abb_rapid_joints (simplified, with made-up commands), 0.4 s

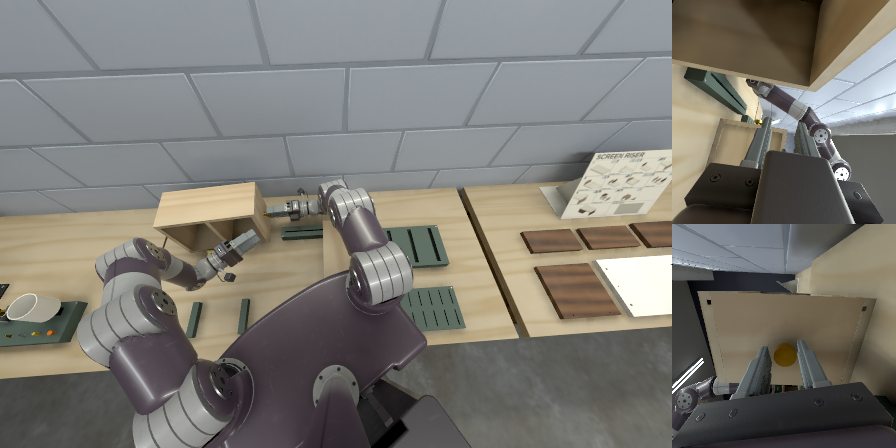R joints 15 93 24 41 -80 -86 -81, 565 -100 897, 44 90 1, 20 -9 -97, 38. L joints 5 71 28 75 -88 -90 97, 453 1 972, 13 -99 0, 1 1 100, 34. Torso joints 820. Base. Head -34 60. Camera -1 -38 1679, 41 -28 -87, -57 -82 0
T_ROB_R: MoveAbsJ [15.4,92.7,23.7,41.4,-80.0,-86.3,-81.1], v10, fine, tool0;
T_ROB_R: g_MoveTo 38.0;
T_ROB_L: MoveAbsJ [5.3,70.7,27.9,75.4,-88.0,-90.1,96.6], v10, fine, tool0;
T_ROB_L: g_MoveTo 34.0;
Set_torso [820.2];
Set_base [0.0,0.0,0.0];
Set_head [-34.4,60.1];

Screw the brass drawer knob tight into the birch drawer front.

T_ROB_R: MoveAbsJ [15.4,89.8,30.7,36.1,-79.8,-86.1,-134.9], v80, fine, tool0;
T_ROB_L: MoveAbsJ [5.3,70.6,27.9,75.6,-88.0,-90.1,96.6], v10, fine, tool0;
Set_base [0.1,0.0,0.0];
